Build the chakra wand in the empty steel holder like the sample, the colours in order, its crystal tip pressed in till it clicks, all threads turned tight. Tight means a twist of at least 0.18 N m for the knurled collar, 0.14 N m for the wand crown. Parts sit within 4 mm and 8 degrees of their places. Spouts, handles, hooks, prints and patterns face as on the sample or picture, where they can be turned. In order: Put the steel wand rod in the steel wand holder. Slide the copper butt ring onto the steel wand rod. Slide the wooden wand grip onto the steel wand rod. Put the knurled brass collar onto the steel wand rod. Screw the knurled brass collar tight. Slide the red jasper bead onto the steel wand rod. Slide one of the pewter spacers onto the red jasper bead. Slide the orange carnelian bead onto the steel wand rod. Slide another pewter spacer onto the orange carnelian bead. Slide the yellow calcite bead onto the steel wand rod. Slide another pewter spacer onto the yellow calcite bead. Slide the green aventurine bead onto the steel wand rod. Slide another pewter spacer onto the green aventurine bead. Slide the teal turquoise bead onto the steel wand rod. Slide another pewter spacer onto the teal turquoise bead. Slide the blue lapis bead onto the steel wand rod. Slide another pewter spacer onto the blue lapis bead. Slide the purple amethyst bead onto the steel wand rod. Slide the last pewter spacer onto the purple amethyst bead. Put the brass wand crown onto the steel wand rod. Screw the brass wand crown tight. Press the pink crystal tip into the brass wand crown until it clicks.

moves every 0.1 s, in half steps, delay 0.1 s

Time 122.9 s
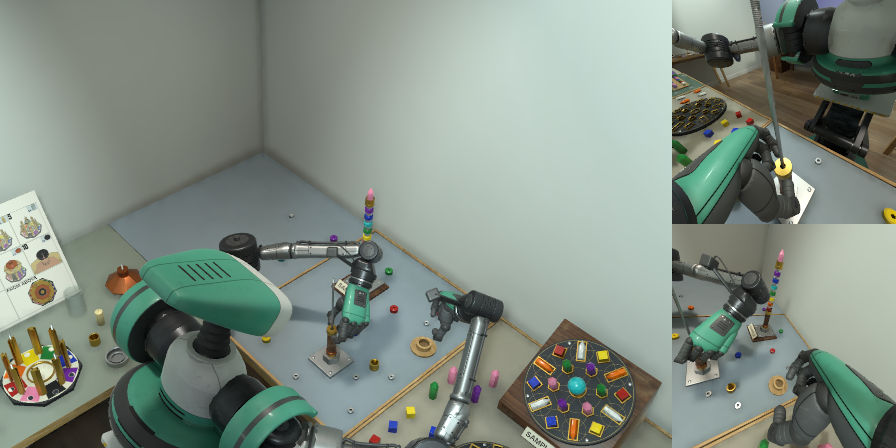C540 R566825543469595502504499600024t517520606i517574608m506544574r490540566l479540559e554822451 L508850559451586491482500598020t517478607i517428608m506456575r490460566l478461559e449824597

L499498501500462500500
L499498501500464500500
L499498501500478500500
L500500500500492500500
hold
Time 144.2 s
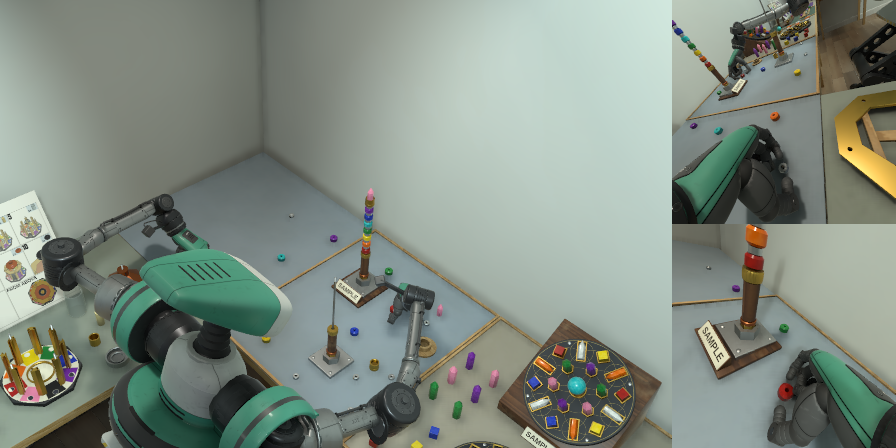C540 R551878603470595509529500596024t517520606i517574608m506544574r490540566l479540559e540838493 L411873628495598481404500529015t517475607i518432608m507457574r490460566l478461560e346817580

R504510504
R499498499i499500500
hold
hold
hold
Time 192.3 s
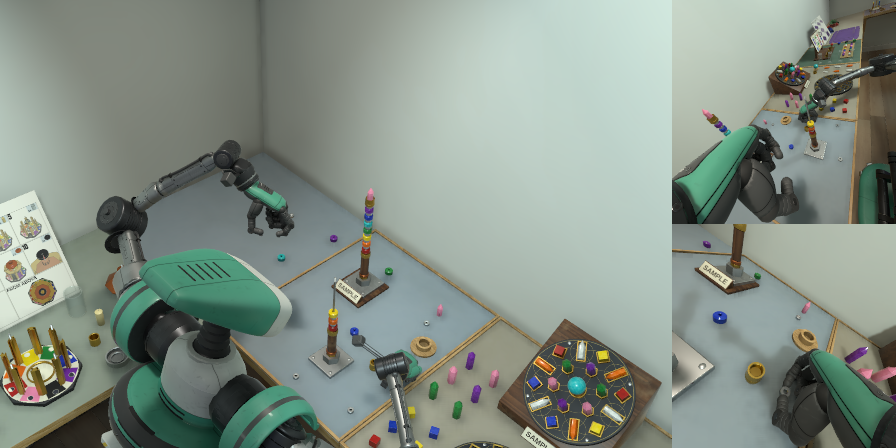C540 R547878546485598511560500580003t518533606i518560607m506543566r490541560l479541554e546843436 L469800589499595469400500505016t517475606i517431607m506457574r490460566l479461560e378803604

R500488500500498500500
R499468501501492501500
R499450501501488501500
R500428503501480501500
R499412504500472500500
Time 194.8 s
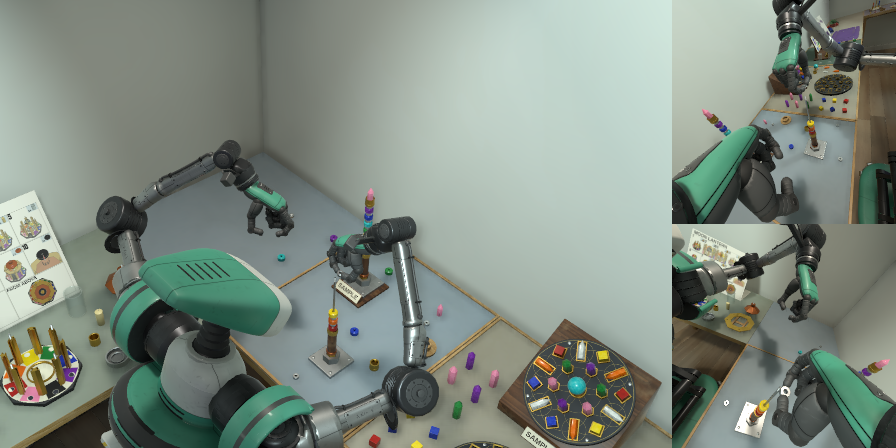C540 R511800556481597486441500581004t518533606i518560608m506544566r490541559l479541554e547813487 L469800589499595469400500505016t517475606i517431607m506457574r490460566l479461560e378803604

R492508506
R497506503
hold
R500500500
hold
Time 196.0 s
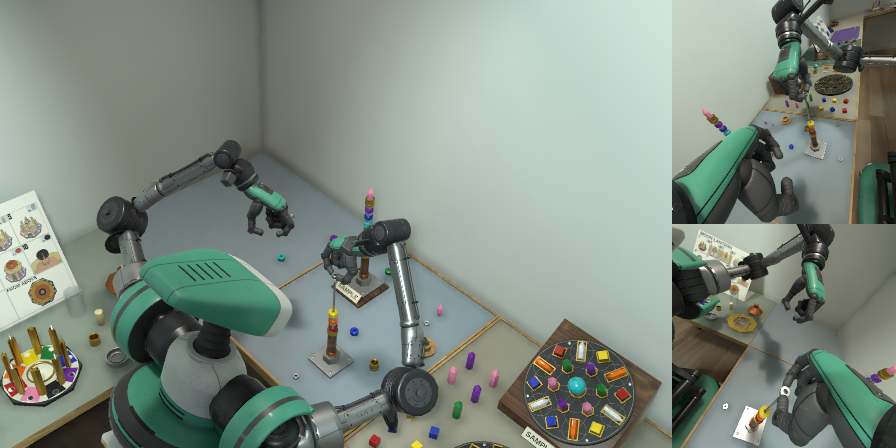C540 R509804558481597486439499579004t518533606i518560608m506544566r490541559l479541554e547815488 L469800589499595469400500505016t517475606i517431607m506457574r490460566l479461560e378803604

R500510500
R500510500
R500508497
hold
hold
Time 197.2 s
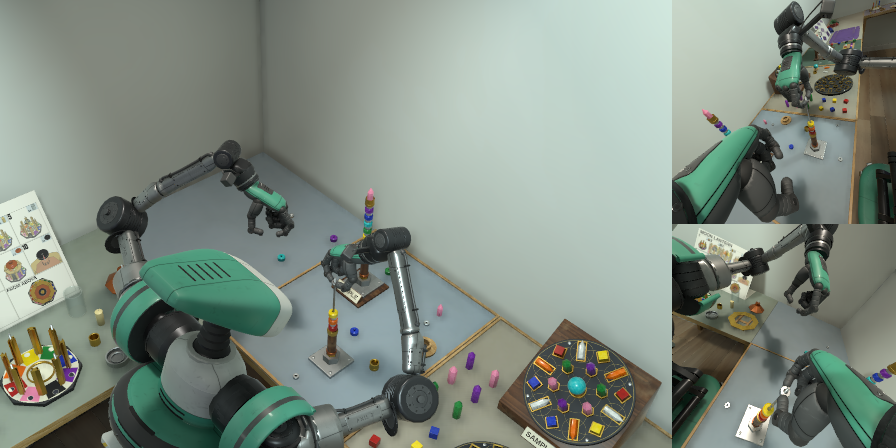C540 R509812558478596483439500579004t518533606i518560608m506544566r490541559l479541554e548822486 L469800589499595469400500505016t517475606i517431607m506457574r490460566l479461560e378803604

R499568499497500506500
R499566499497500503500
R499558499
R500546500
R500532500
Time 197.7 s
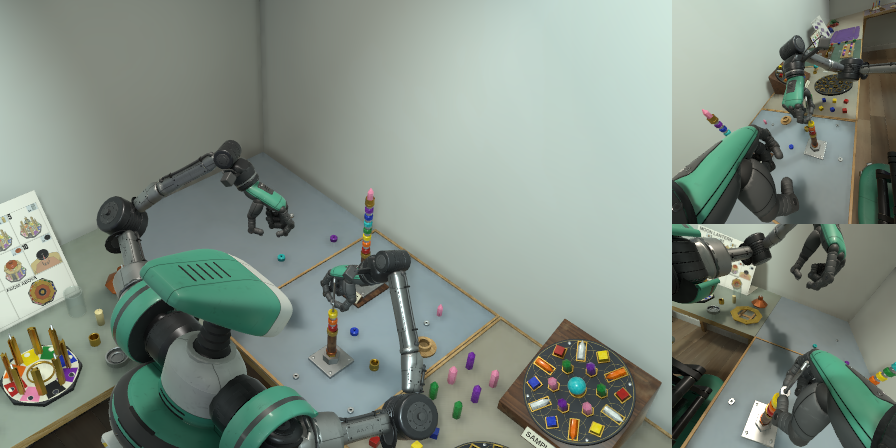C540 R509828558475595481439500579004t518533606i518560608m506544566r490541559l479541554e548832481 L469800589499595469400500505016t517475606i517431607m506457574r490460566l479461560e378803604

R499518499
R499510499
Rt500501500i500499500
Rt500499500i500501500
Rt500498500i500502500
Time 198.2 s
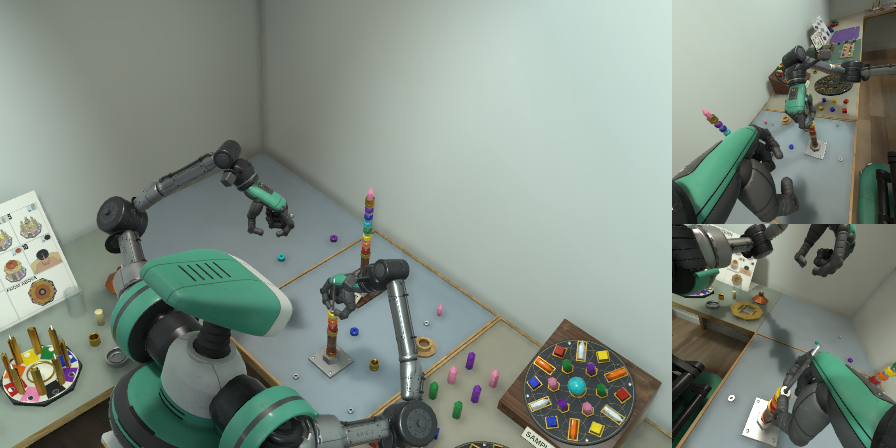C540 R508832558475595481439500579004t518533606i518560608m506544566r490541559l479541554e548833480 L469800589499595469400500505016t517475606i517431607m506457574r490460566l479461560e378803604

Rt500498500i500502500
Rt500497500i500503500
Rt500495500i499506500m500500503r500500502l500500501
Rt500495501m500499505r500499504l500498503
Rm500500506r500499505l500499504
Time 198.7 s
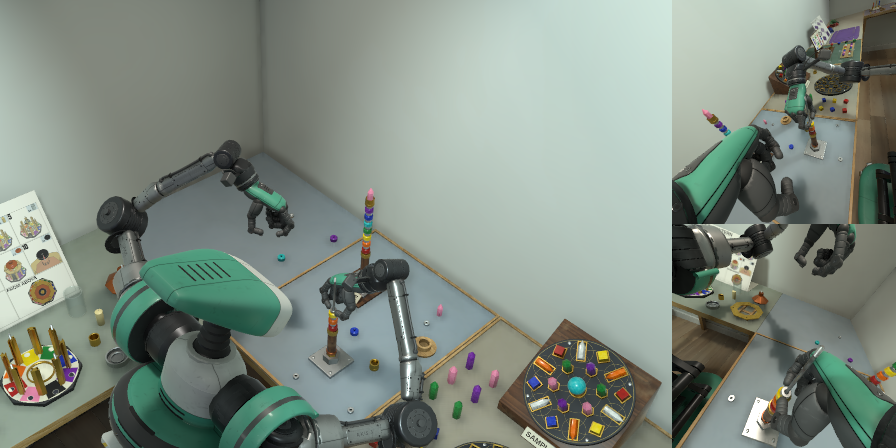C540 R508832558475595481439500579010t517529606i518564608m506544566r490541560l479541554e548833480 L469800589499595469400500505016t517475606i517431607m506457574r490460566l479461560e378803604

Rt500499500m500500505r500499503l500499504
Rr500500502l500500502
Rm500500502r500500502
R503498500t499497500i499503500l501500501
R507498504500502500500t499496500i499504500
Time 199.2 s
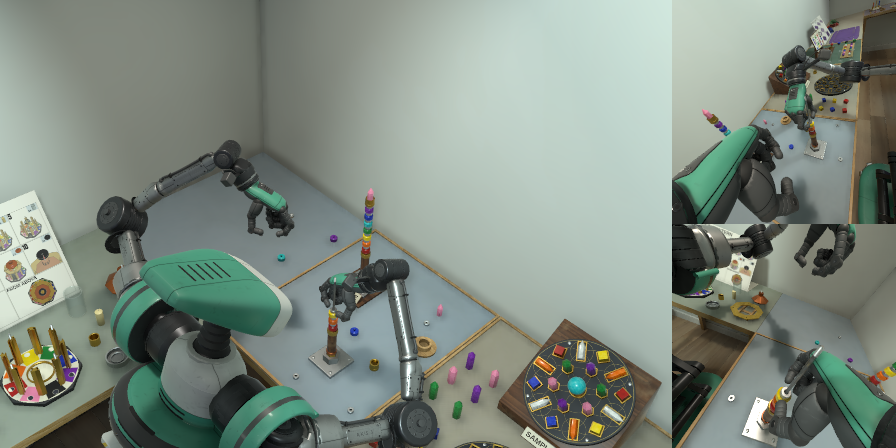C540 R509832558475595481439500579015t517526606i517568608m506544574r490540566l478539559e548833481 L469800589499595469400500505016t517475606i517431607m506457574r490460566l479461560e378803604

R517498511500504500500
R533498517500508500500
R549494518500514500500e504484496
R564486508500520500500e509482481
R573480489500524500500
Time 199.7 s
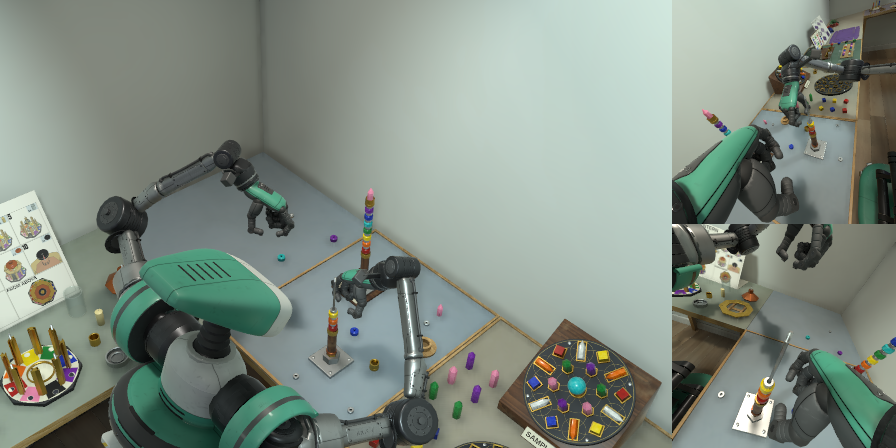C540 R519830561473595484447500585020t517522606i517572608m506544574r490540566l479539559e549830480 L469800589499595469400500505016t517475606i517431607m506457574r490460566l479461560e378803604

R577480460500530500500
R575482438500536500500
R566488425500540500500
R557494422499540499500
R549498422499538499500
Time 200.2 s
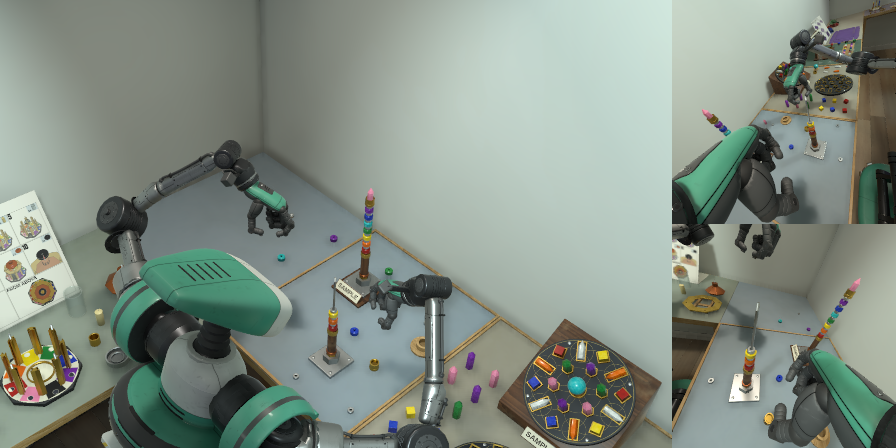C540 R537827546469595493477500597020t517522606i517572608m506544574r490540566l479539559e552831459 L469800588499595469400500505016t517475606i517431607m506457574r490460566l479461560e378803604

R545500424499538499500e496494394
R542500421500538500500
R540500420500540500500
R537500420499540501500
R537498420497538500500
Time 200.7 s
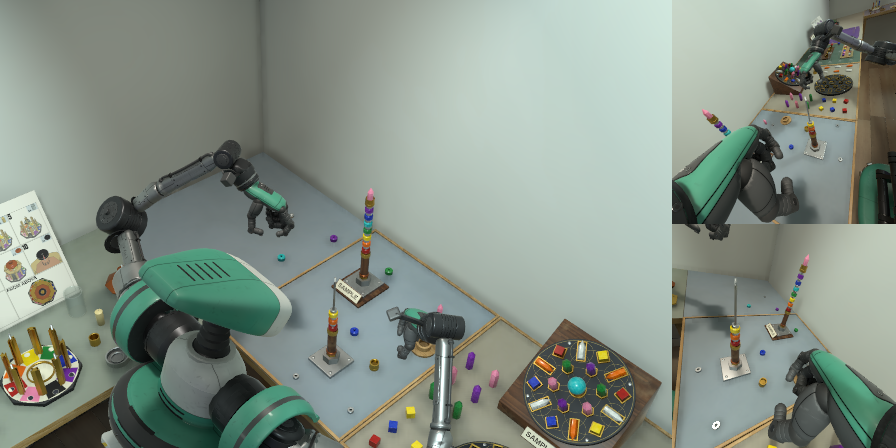C540 R548827526469595504513500599020t517522606i517572608m506544574r490540566l479539559e548828430 L469800588499595469400500505016t517475606i517431607m506457574r490460566l479461560e378803604

R536496416499538499500
R537494411500538500500
R537492406499538501500e406388378
R538492401499538501500e388376397
R537492406500534500500
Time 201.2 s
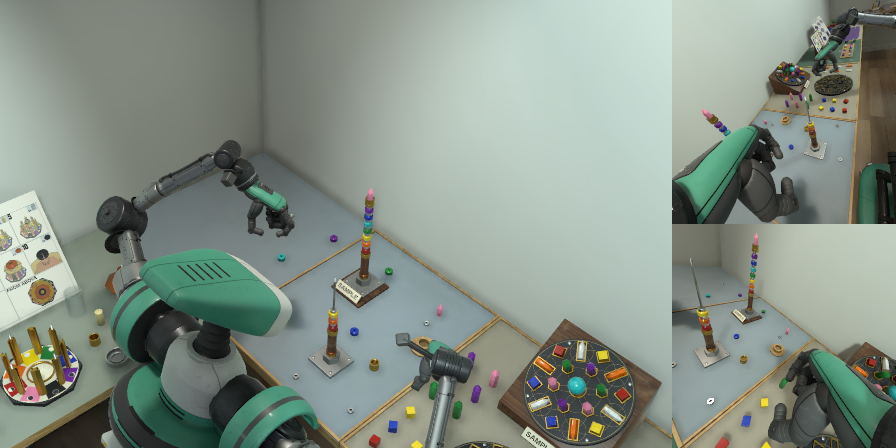C540 R557826503472595514546500589020t517522606i517572608m506544574r490540566l479539559e528805401 L469800588499595469400500505016t517475606i517431607m506457574r490460566l479461560e378803604

R534492414500528500500
R526496431499520499500
R520496450499512499500
R512496467497506500500
R507498481499504501500
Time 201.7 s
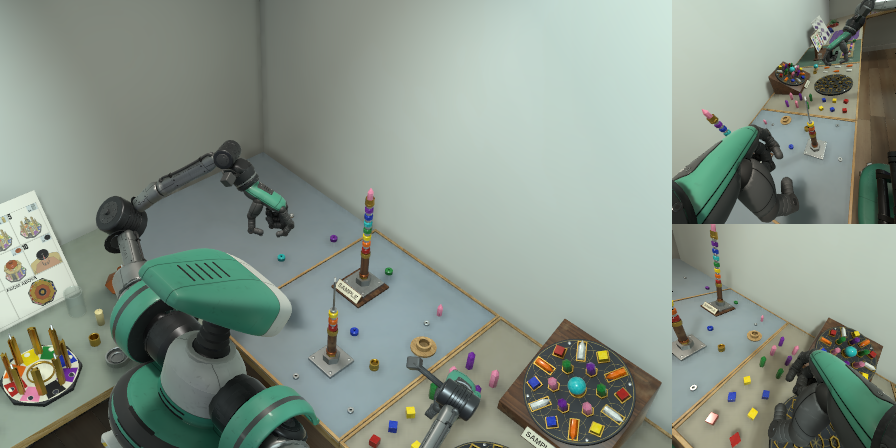C540 R564825487475595518560500580020t517522606i517572608m506544574r490540566l479539559e512795393 L469800589499595469400500505016t517475606i517431607m506457574r490460566l479461560e378803604

hold
hold
hold
B500500502
B500499508
B500499518
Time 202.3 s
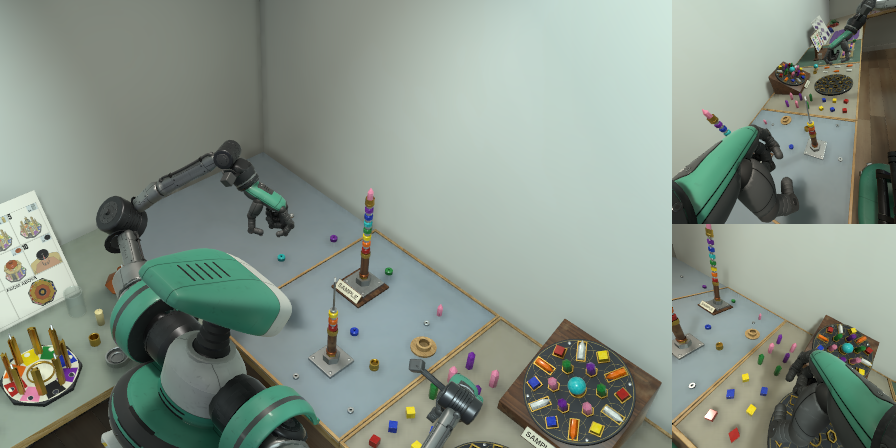C540 R564825487475595518560500580020t517522606i517572608m506544574r490540566l479539559e512795393 L469800589499595469400500504016t517475606i517431607m506457574r490460566l479461560e377803604

B499498528
B499498537
B499497546
B500496554
B500496562
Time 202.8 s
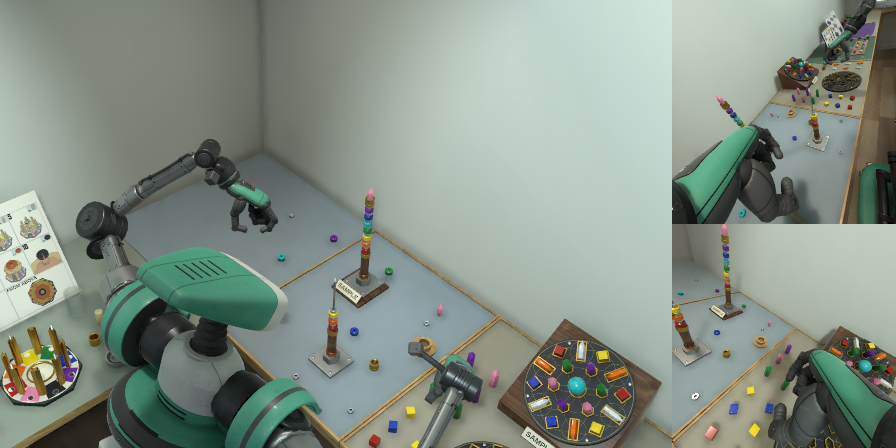C540 R563824503473595515549500587020t517522606i517572608m506544574r490540566l479539559e525795405 L455800592503595470400500491016t517475606i517431607m506457574r490460566l479461560e360803594

B499496568
B499495573
B499494578
B499494582
B499495584
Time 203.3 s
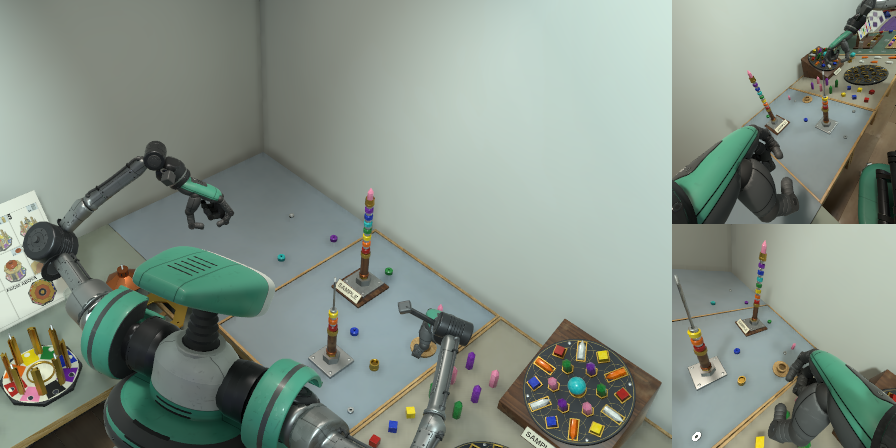C540 R554824536470595507525500597020t517522606i517572608m506544574r490540566l479539559e543795433 L427800594511595471406500466016t517475606i517431607m506457574r490460566l479461560e334803571

B499495584
B499495584
B499494584
B499494581
B499495578
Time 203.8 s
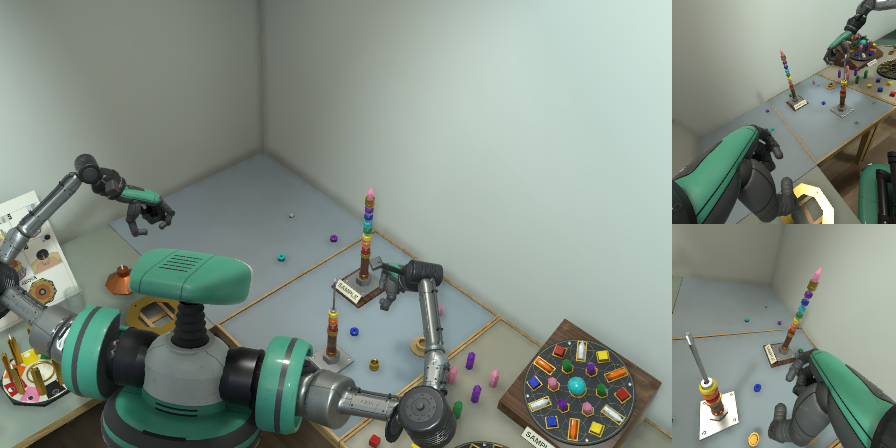C540 R532824570469595498495501600020t517522606i517572608m506544574r490540566l479539559e553795468 L394800587519595476421500439016t517475606i517431607m506457574r490460566l479461560e312803537

B499495573
B499496567
B499496560
B500497553
B500497546
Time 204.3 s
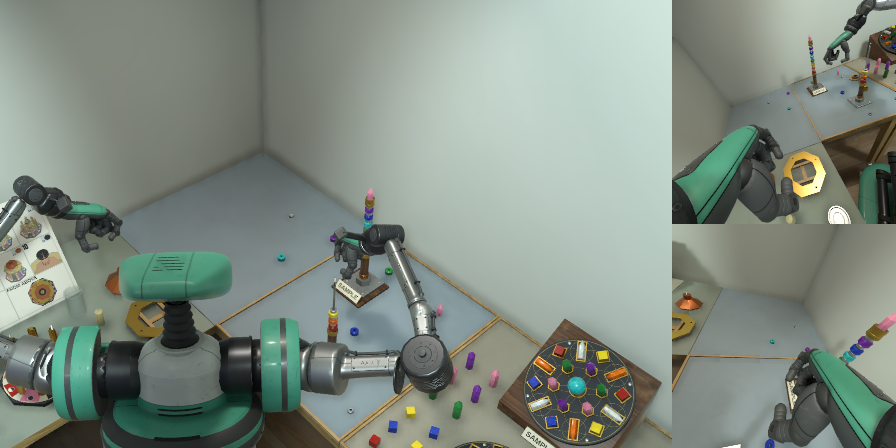C540 R508825592471595490470501595020t517522606i517572608m506544574r490540566l479539559e554795496 L370800574524595481438500422016t517475606i517431607m506457574r490460566l479461560e303803507

B499497537
B499498527
B500499517
B500500508
hold
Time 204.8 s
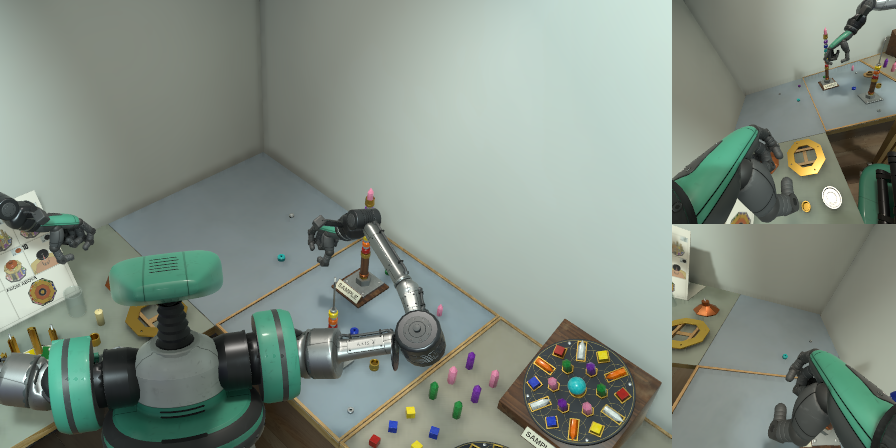C540 R496824599472595487460500592020t517522606i517572608m506544574r490540566l479539559e552795507 L361799567526595484447500415016t517475606i517431607m506457574r490460566l479461560e302803495

hold
hold
R500496500
R502490499
R507482498
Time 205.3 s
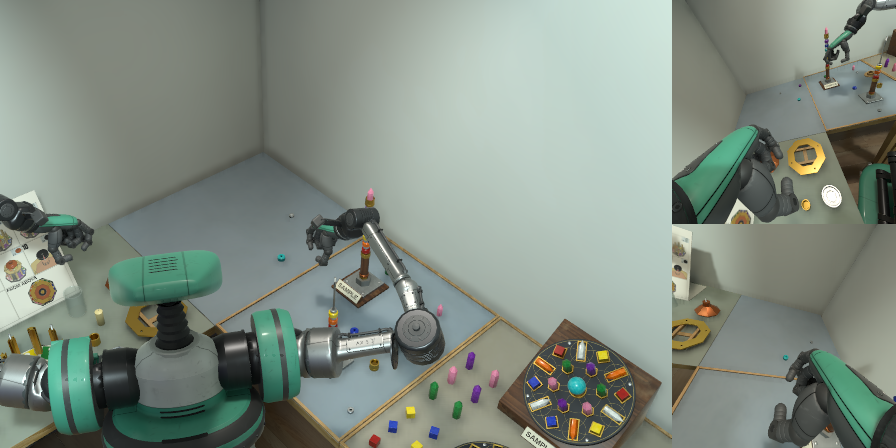C540 R496824599472595487460500592020t517522606i517572608m506544574r490540566l479539559e552795507 L361800567526595484447500415016t517475606i517431607m506457574r490460566l479461560e302803495

R518476494
R542478488500502500500
R568482484
R589494483500504500500
R599508483500504500500
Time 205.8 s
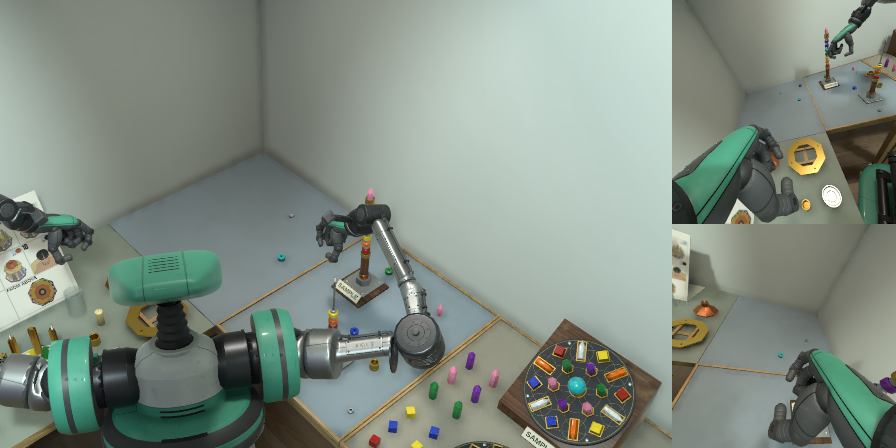C540 R505819597472595488461500592020t517522606i517572608m506544574r490540566l479539559e552795503 L361800567526595484447500415016t517475606i517431607m506457574r490460566l479461560e302803495

R603520490500504500500
R601528498500504500500
R599536510500506500500
R592542519499506498500
R585546529499506498500
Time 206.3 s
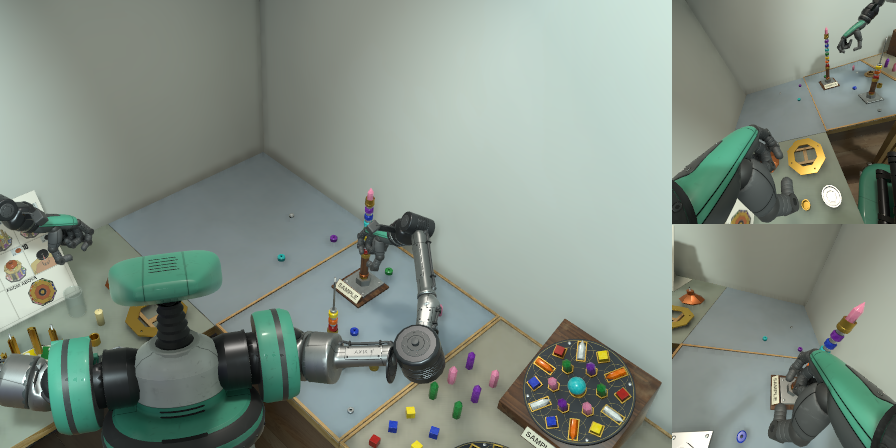C540 R531825595470595489465500594020t517522606i517572608m506544574r490540566l479539559e551797497 L361800567526595484447500415016t517475606i517431607m506457574r490460566l479461560e302803495

R579552538500506498500
R570558550500506498500
R559562560500506498500
R542564570500506498500
R526564577500506498500
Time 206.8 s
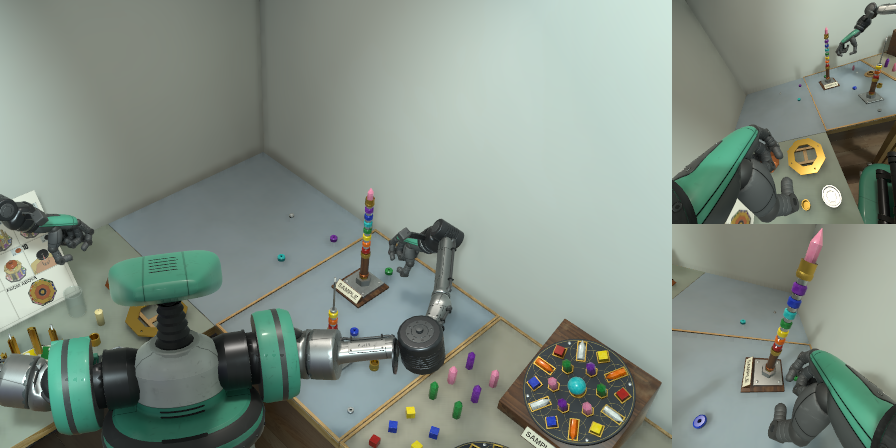C540 R552841608470595490471500596020t517522606i517572608m506544574r490540566l479539559e554803512 L361800567526595484447500415016t517475606i517431607m506457574r490460566l479461560e302803495

R509566580500506498500
R498564582502506499500
R488566582502506500500
R483566578
R482564566500504498500
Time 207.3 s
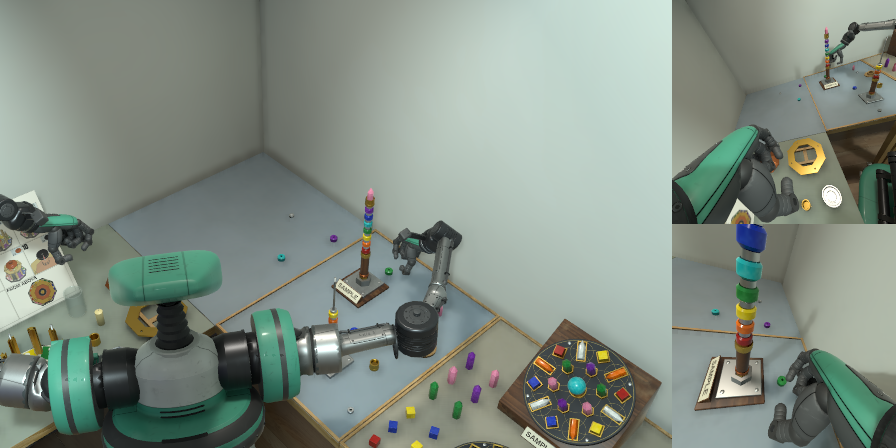C540 R553858629469595492475501597020t517522606i517572608m506544574r490540566l479539559e552814532 L361800567526595484447500415016t517475606i517431607m506457574r490460566l479461560e302803495

R483558551
R486546532502502499500
R492532517
R497518505
R500508502500502500500
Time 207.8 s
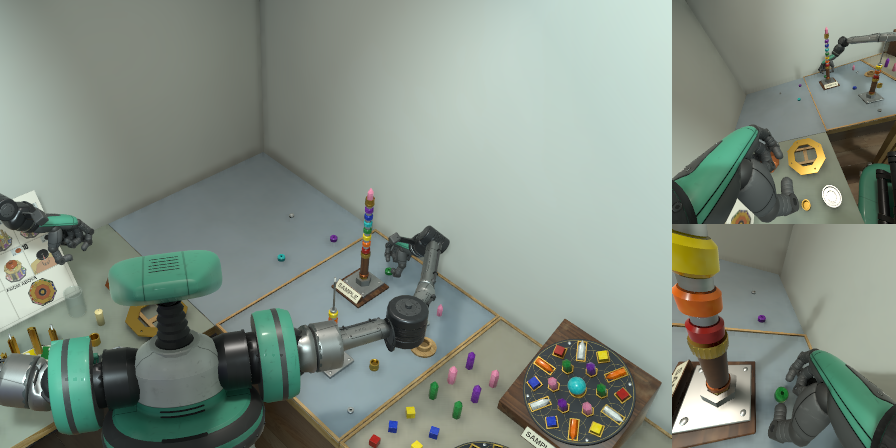C540 R550871639470595493477500597020t517522606i517572608m506544574r490540566l479539559e549819539 L361800567526595484447500415016t517475606i517431607m506457574r490460566l479461560e302803495

R500502500
hold
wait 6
R500500500
R500504502
R500510502
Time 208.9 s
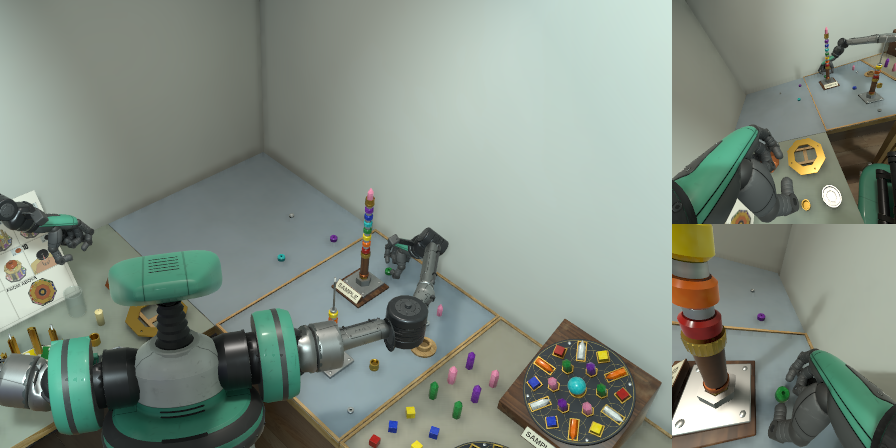C540 R550872639470595493477500597020t517522606i517572608m506544574r490540566l479539559e549819539 L361800567526595484447500415016t517475606i517431607m506457574r490460566l479461560e302803495

R500512502
R500510502
R499510504502500500500
R500510502t500501500i500499500
R498512500t500503500i500497499m500500499r500500498l500500499
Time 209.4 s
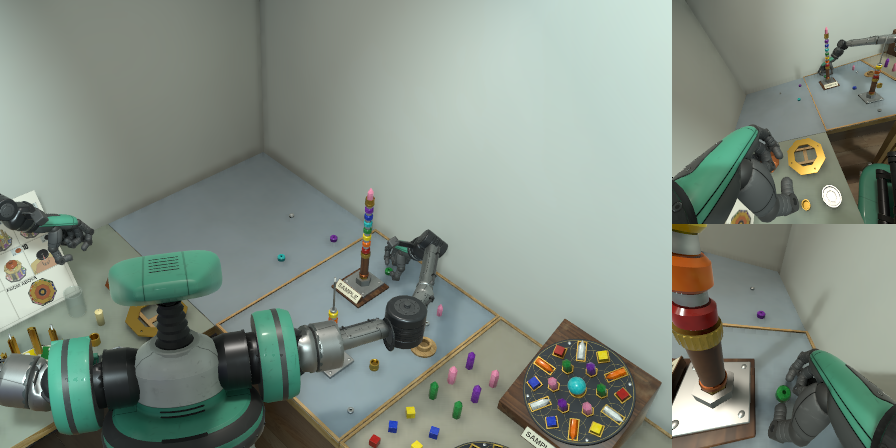C540 R550874640470595493477500597020t517522606i517572608m506544574r490540566l479539559e549820540 L361800567526595484447500415016t517475606i517431607m506457574r490460566l479461560e302803495

R500510500t500502500i500498500m500500501r501500500l500499500
R500510500i500498500m500499500r501500500
R500508500t500502499i500497499m500500498r500500498l500500498
Rt500499500i500499500m499500500r499500500l500501500
Rt500502499i500497499m500500499r499500499l500501499
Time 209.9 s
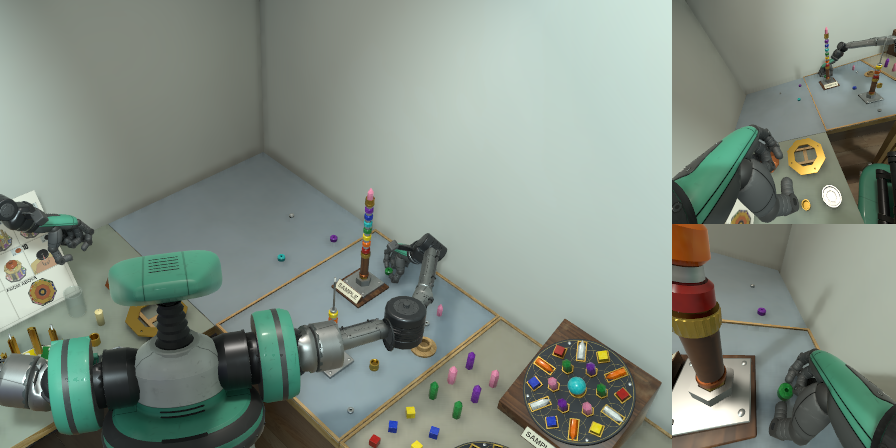C540 R550877640470595493477499597015t517525606i517568607m506544573r491540565l479539558e549821541 L361800567526595484447500415016t517475606i517431607m506457574r490460566l479461560e302803495

Rt501500501i500501501m500500502r500500502l500500502
hold
Rt501504501i501496501
Rt500505500
Ri500495500
Rt500503500i500494500
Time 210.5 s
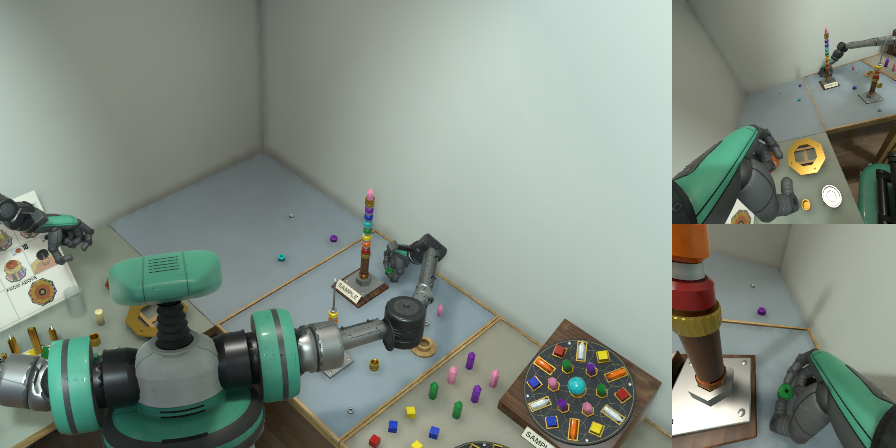C540 R550877640470595493477500597010t518529607i518564608m506544574r490540566l478539560e549821541 L361800567526595484447500415016t517475606i517431607m506457574r490460566l479461560e302803495

Rt500498500i500498499
Rt500500499i501497498m500500497r500500497l501500498
Rt500501498
Rt500504498i500497499m500500497r500500497l501500497
Rm500500497r500500497l501500497
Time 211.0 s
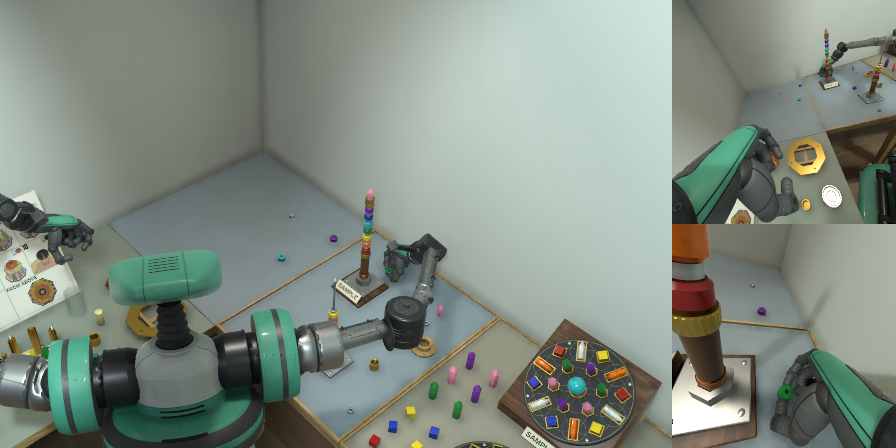C540 R550877640470595493477500597009t517529606i518562608m506544572r490540564l479539558e549821540 L361800567526595484447500415016t517475606i517431607m506457574r490460566l479461560e302803495

Rm500500497r500500497
Rm500500497l500500498
Ri501496498m500500497r500501498l500501498
hold
hold
R500496500
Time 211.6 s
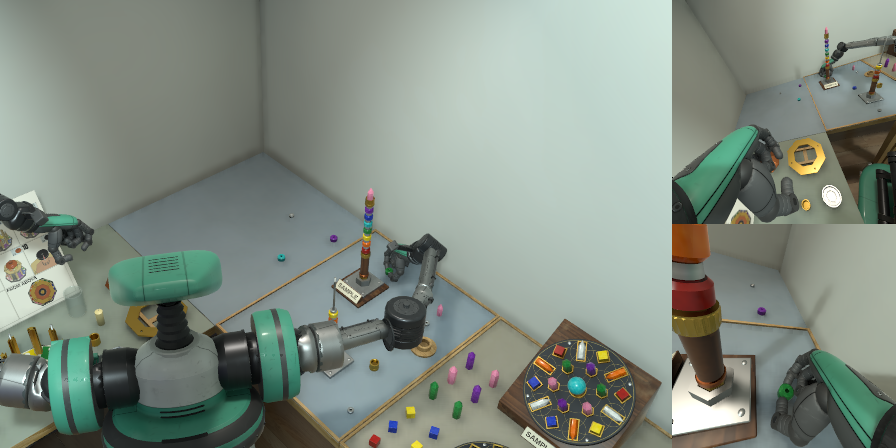C540 R550877640470595493477500597008t517530606i518563608m506544567r491541560l479540554e549821540 L361800567526595484447500415016t517475606i517431607m506457574r490460566l479461560e302803495

R500494500t500501499r499501499
R501486496
R504474493500498500500
R509456480500496500500
R514440458500494500500
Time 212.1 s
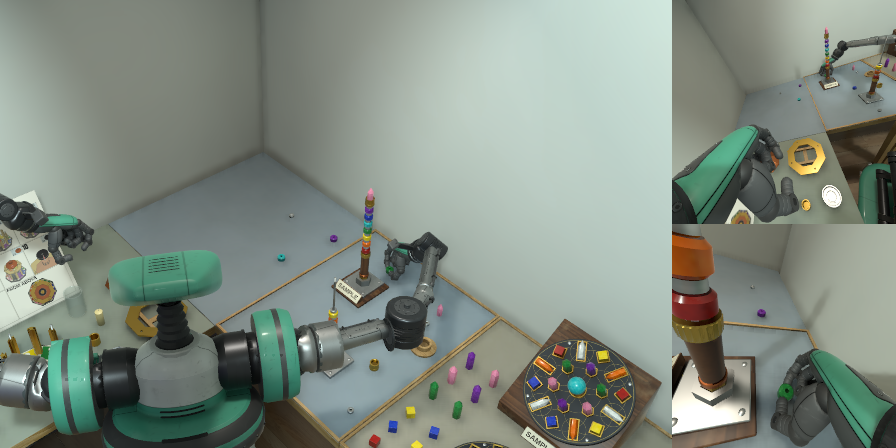C540 R550873639470595493477500597008t517530606i518563608m506544567r490542559l479540554e550819539 L361800567526595484447500415016t517475606i517431607m506457574r490460566l479461560e302803495

R519432439500494500500
R515434423500494500500
R504440415500492500500
R491446411500490500500
R474452411498490501500e504458418
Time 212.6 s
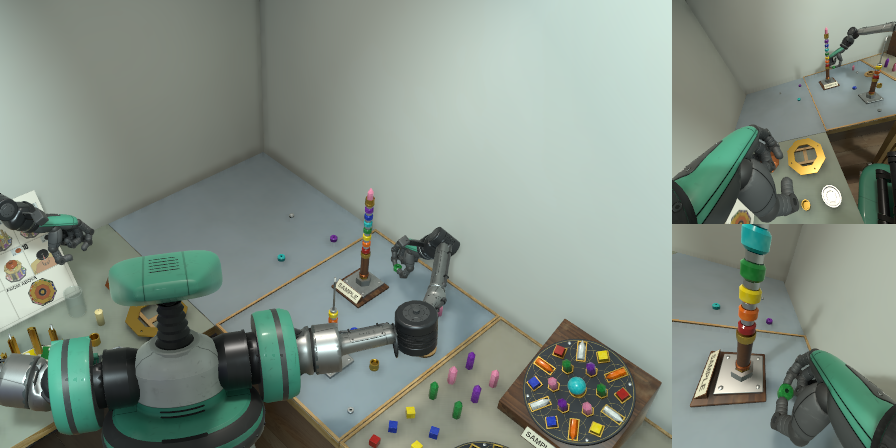C540 R553857621471595492471499596008t518530606i518563608m506544567r490542559l479540554e554806520 L361800567526595484447500415016t517475606i517431607m506457574r490460566l479461560e302803495

R459456416498490501500
R445458423500490502500
R433460430500492502500
R422460442498492501500
R414458454
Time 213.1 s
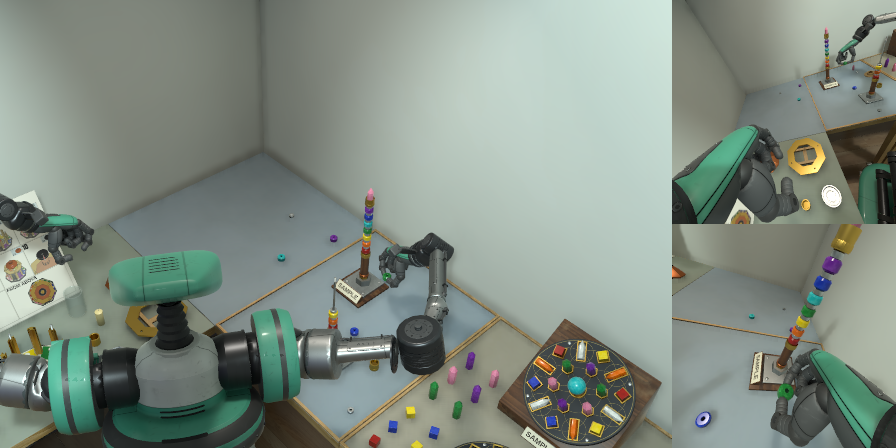C540 R540846600472595490464499593008t518530606i518563608m506544567r490542559l479540554e552797500 L361800567526595484447500415016t517475606i517431607m506457574r490460566l479461560e302803495

R409458467500496502500
R406456479
R405454491
R405454499
R410456507
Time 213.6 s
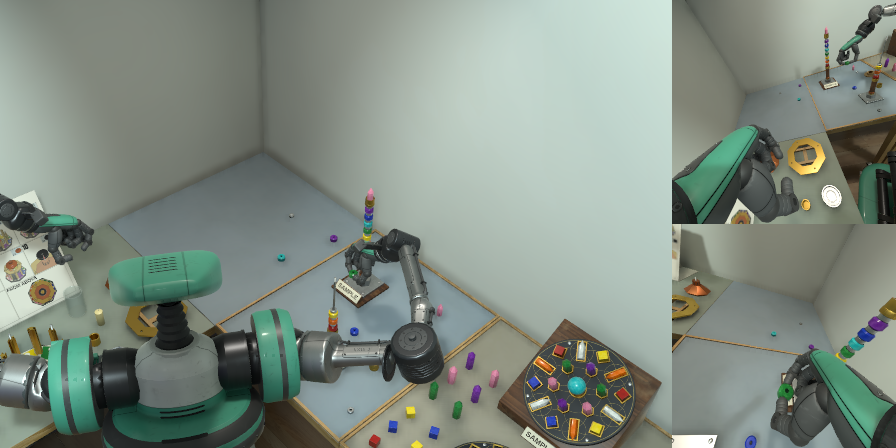C540 R516835594472595489461499592008t518530606i518563608m506544567r490542559l479540554e549792495 L361800567526595484447500415016t517475606i517431607m506457574r490460566l479461560e302803495

R419460511
R436466511e501486529
R450472510
R465480508500500500500
R480490505
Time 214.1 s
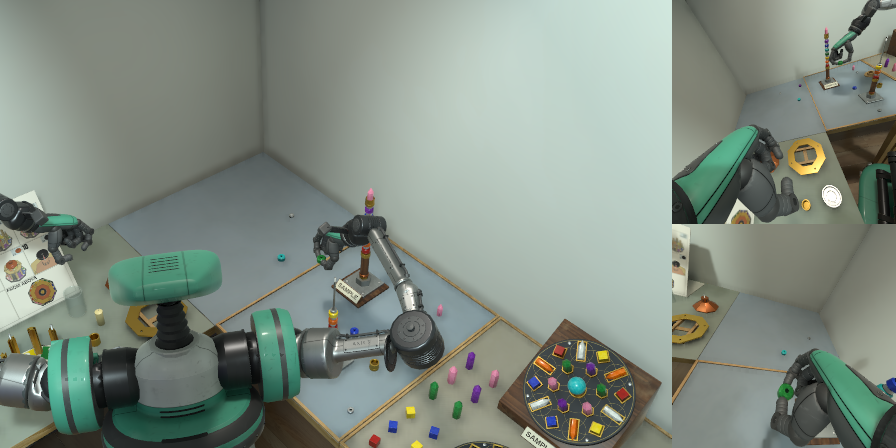C540 R499826597472595489461500592008t518530606i518563608m506544567r490542559l479540554e550789501 L361799567526595484447500415016t517475606i517431607m506457574r490460566l479461560e302803495

R491496504
R498498501
hold
hold
B500500498
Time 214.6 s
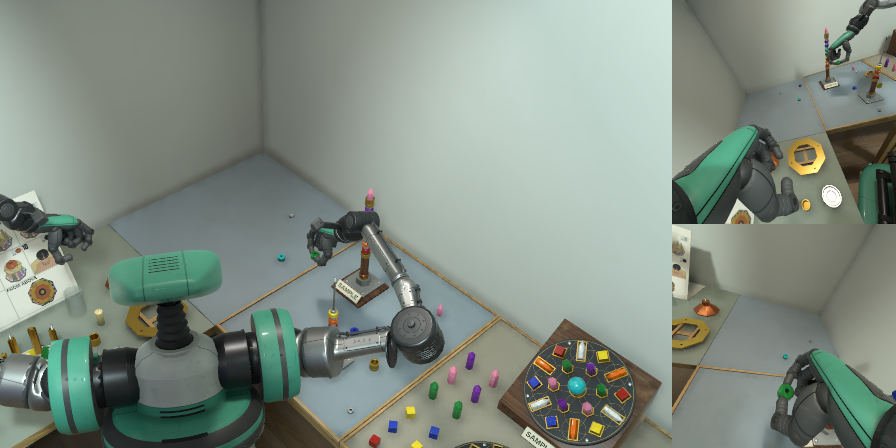C540 R496825597472595489461500592008t518530606i518563608m506544567r490542559l479540554e550789503 L361800567526595484447500415016t517475606i517431607m506457574r490460566l479461560e302803495

B500500492
B500501482
B501502472
B501502463
B501502454
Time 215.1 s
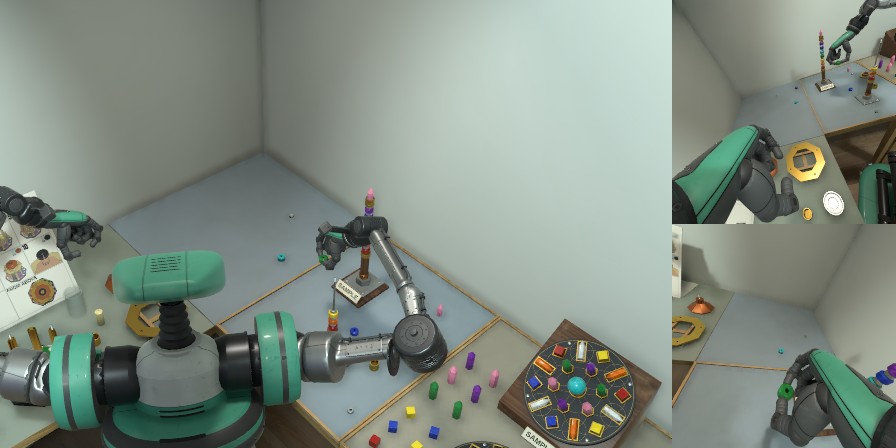C540 R503825593471595490467500594008t518530606i518563608m506544567r490542559l479540554e551789497 L366800571525595482442500419016t517475606i517431607m506457574r490460566l479461560e303803501

B501503446
B502503438
B502503432
B502504426
B502504422
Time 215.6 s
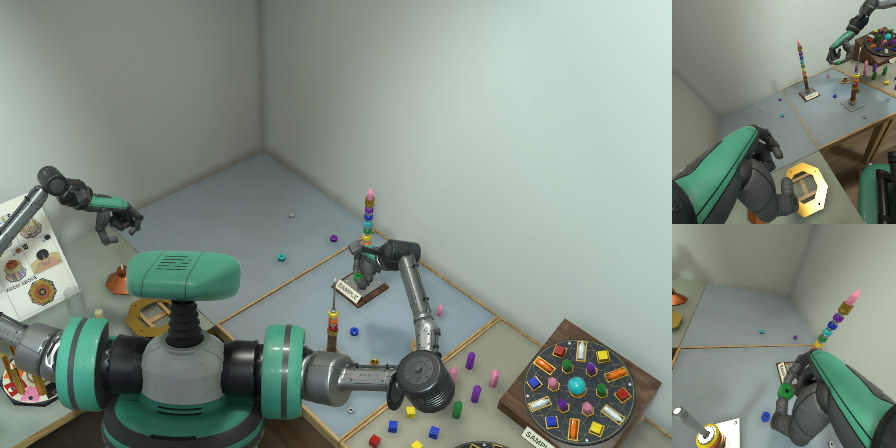C540 R528825574470595498491500600008t518530606i518563608m506544567r490542559l479540554e551789467 L389800585520595477424500435016t517475606i517431607m506457574r490460566l479461560e312803534

B502504419
B502504417
B502505415
B502504416
B502504417
